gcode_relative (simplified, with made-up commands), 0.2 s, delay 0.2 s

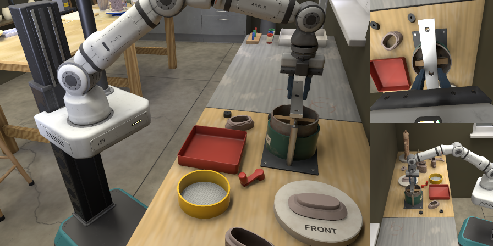R 656 359 194, 0 0 -100, 92 39 0, 32. Base. Camera 960 -452 594, -60 62 -51, 75 66 -6

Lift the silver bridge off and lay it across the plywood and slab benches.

G91 G1 X-13.1 Y14.5 Z9.3 A0.0 B0.0 C-6.0 S21.8
